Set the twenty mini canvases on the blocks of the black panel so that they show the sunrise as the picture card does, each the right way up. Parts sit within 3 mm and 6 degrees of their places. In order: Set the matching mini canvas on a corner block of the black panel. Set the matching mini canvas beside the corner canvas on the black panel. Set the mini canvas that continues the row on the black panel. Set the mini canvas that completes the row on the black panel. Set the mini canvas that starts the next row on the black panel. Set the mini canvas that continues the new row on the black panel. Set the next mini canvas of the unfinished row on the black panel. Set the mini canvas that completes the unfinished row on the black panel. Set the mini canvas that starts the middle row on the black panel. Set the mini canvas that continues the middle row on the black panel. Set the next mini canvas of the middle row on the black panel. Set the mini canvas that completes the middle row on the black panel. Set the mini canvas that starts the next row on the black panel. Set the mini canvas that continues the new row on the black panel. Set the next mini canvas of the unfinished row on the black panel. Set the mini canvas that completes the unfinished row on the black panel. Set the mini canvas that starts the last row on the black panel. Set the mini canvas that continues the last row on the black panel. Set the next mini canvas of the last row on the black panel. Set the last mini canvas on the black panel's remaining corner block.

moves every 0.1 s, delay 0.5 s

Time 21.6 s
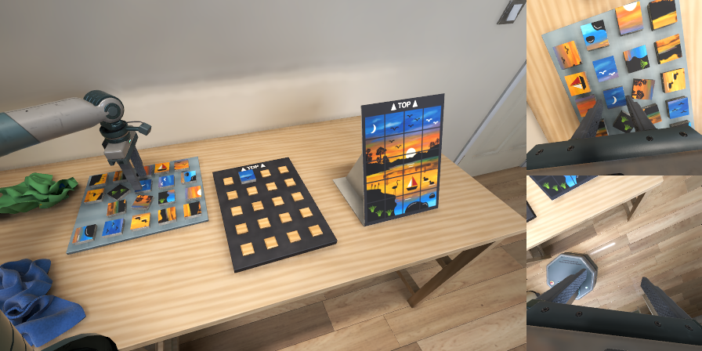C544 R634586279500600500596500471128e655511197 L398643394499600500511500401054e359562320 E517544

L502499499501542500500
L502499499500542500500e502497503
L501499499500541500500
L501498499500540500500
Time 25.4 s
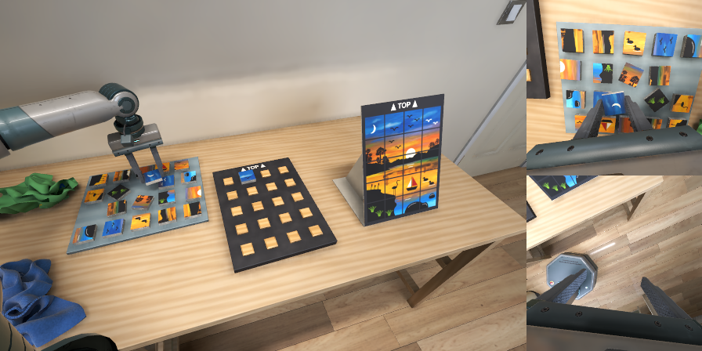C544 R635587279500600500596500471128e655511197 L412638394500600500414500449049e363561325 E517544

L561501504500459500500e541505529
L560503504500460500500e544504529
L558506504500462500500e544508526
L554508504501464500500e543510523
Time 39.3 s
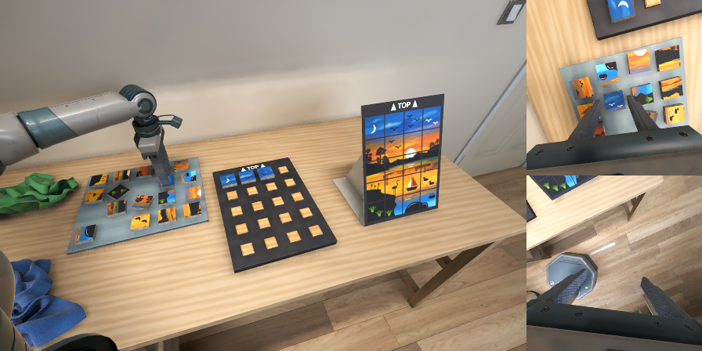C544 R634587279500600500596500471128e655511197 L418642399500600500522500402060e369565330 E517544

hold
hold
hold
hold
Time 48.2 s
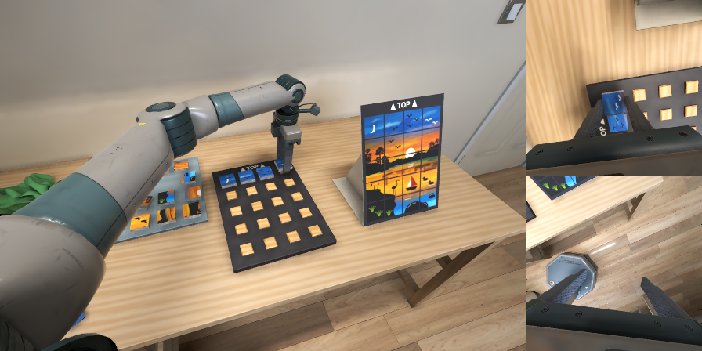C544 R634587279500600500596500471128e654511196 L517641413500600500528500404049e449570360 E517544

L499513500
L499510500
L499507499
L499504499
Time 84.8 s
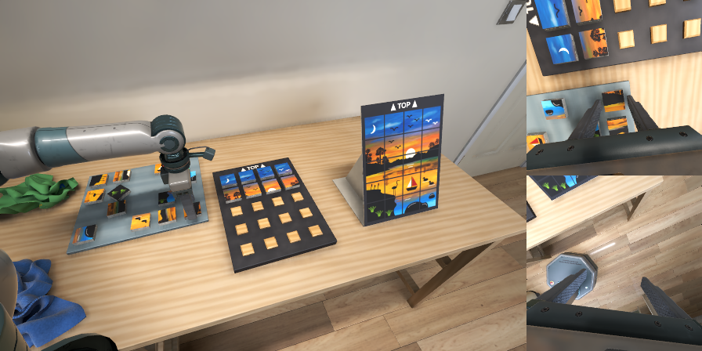C544 R634587279500600500596500471128e655511197 L445647369499600500529500404060e370568331 E517544

hold
L499499499500500500493
L499498499
L499492499
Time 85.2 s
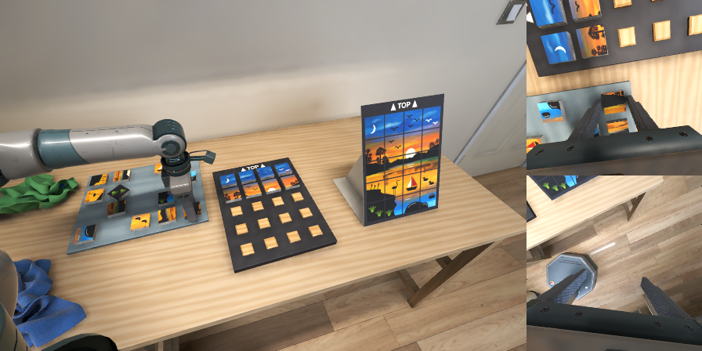C544 R634587279500600500596500471128e655511197 L445649369499600500528500404060e370569331 E517544

L500486499500500500504
L501483499500499500500
L503483499500497500500
L507483499500491500500
L512483499500484500500
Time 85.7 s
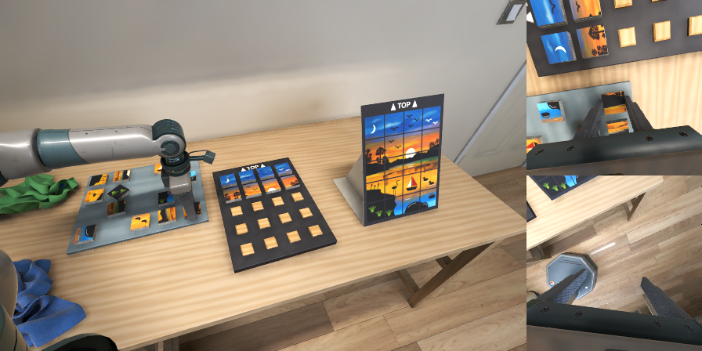C544 R634587279500600500596500471128e655511197 L445649369500600500528500404049e370568331 E517544

L518483499500476500500
L523484498500469500500
L527487498500464500500
L529490497500461500500
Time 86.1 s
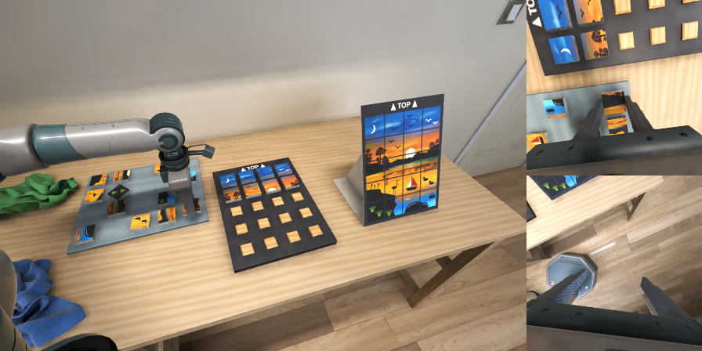C544 R634587279500600500596500471128e655511197 L446644369500600500530500405049e370567331 E517544

L531495497500460500500
L531498497500459500500e524504518
L531501498500458500500
L531503498500458500500
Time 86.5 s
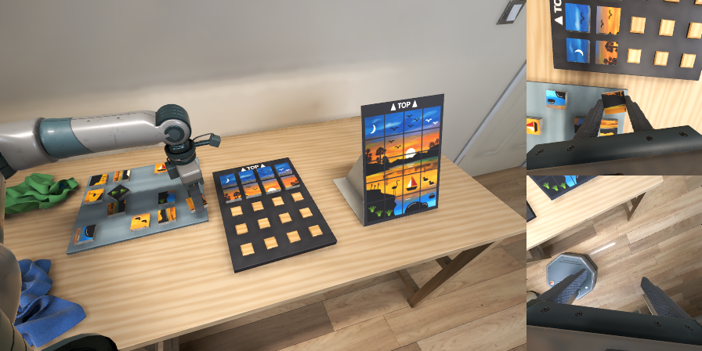C544 R634587279500600500596500471128e655511197 L451639368500600500555500416049e373566334 E517544

L531505498500459499500
L530506498500459499500
L529506498500461499500
L527506498500464500500
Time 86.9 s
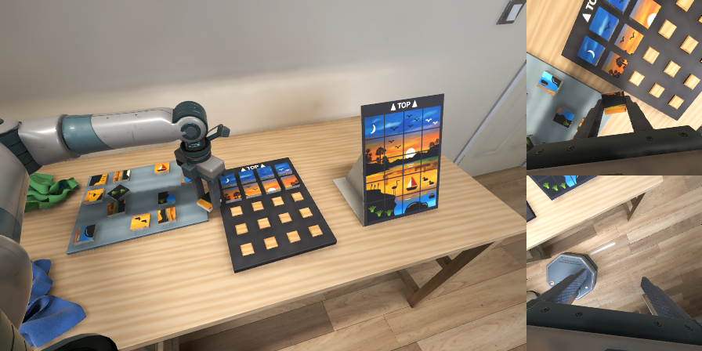C544 R634587279500600500596500471128e655511197 L461638368500600500586500448049e380568340 E517544

L522505498500470500500
L516504498500476500500
L510502498501485499500
hold
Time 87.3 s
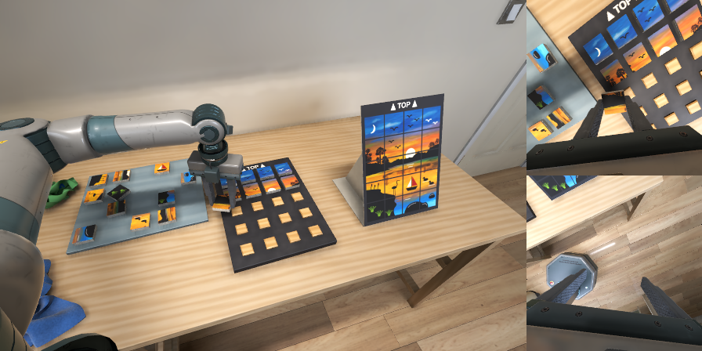C544 R634587279500600500596500471128e655511197 L471639367500600500600500492049e388571345 E517544

hold
L500499500500499500500
hold
hold
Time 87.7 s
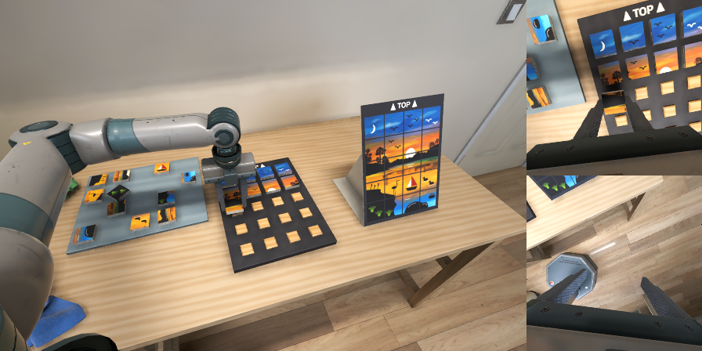C544 R634587279500600500596500471128e654511197 L478641367500600499597500525049e395574348 E517544

hold
L500505499
L500511499500501500500e503501501
L500514499e502504500
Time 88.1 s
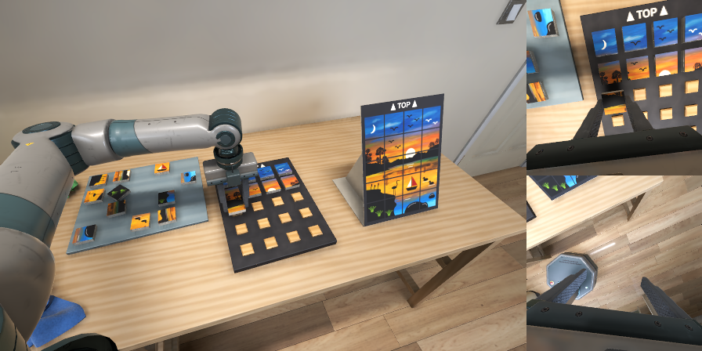C544 R634587279500600500596500471128e655511197 L479641367500600500596500529049e396575348 E517544

L499513500
L499510499
L499508499
L499505499
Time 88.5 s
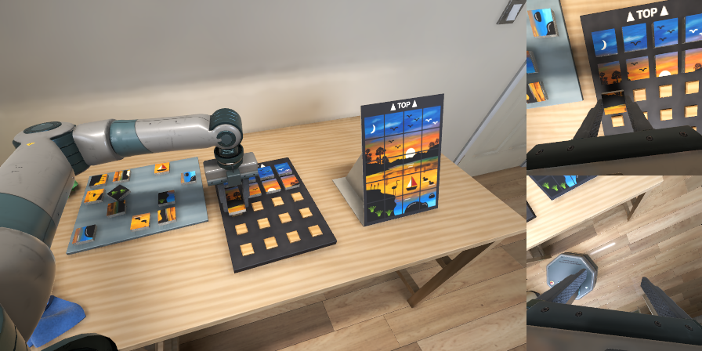C544 R634587279500600500596500471128e654511197 L479642367500600500596500529049e396575348 E517544

L499503500500500500510
L499501500500500500504
hold
hold
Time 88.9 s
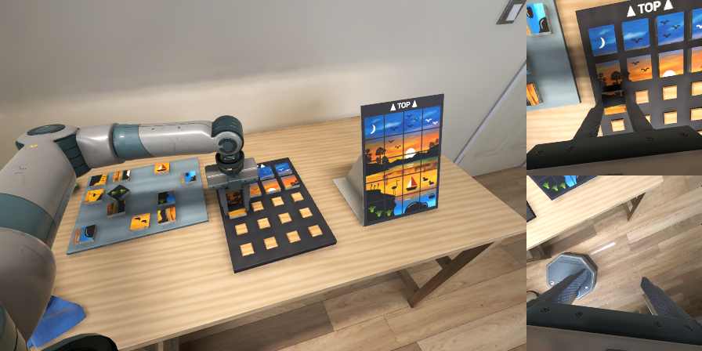C544 R634587279500600500596500471128e655511197 L479646367500600500596500528049e396576348 E517544

L499498499
L499493499
L498486499
L493479499
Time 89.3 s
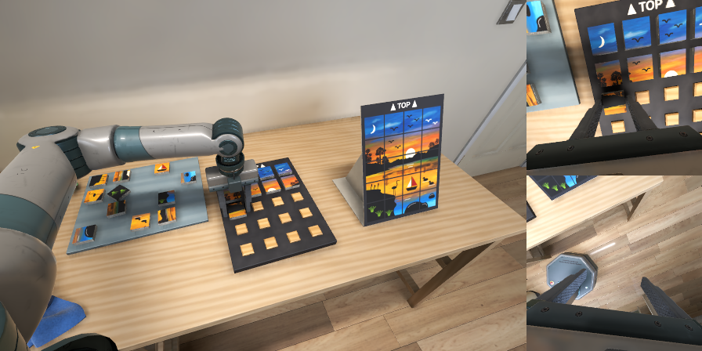C544 R634587279500600500596500471128e655511197 L479647367500600500596500528053e396577348 E517544

L485476498
L470477497
L455481496500499500507
L440487495
L431493494
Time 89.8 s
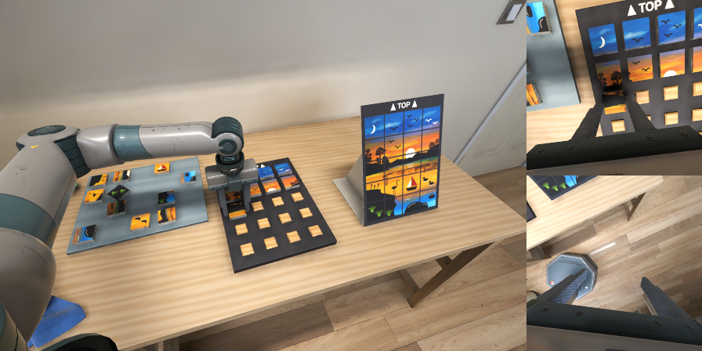C544 R634587279500600500596500471128e655511197 L479646367500600500596500528053e396576348 E517544

L426498494500499500500
L424502494e444486453
L427507494500499500500e450486453
L433512494e458488456
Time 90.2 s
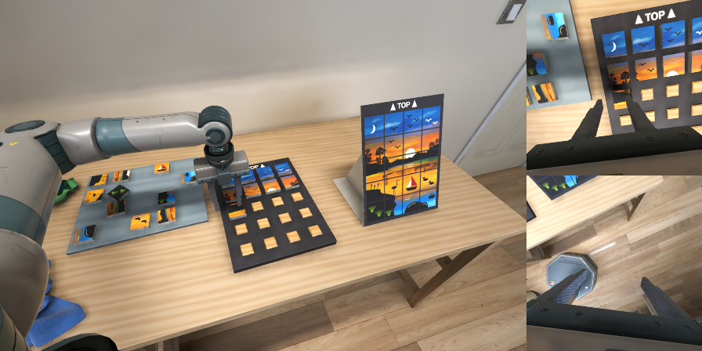C544 R634587279499600500596500471128e654511197 L471639366500600500596500528060e389572345 E517544

L446515495
L459514496500499501500
L474509498
hold
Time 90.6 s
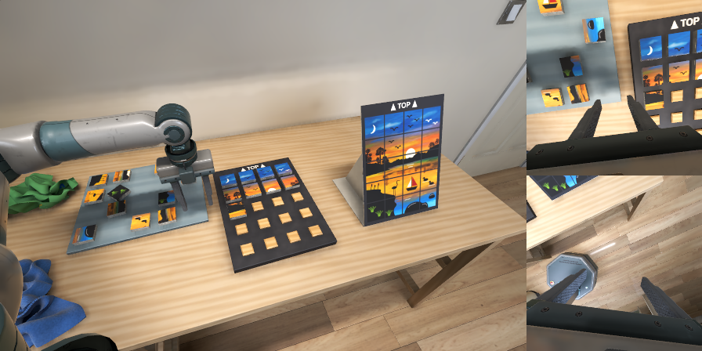C544 R634587279500600500596500471128e655512197 L449638365500600500596500529060e371568332 E517544

hold
L498500499500500500500
hold
hold
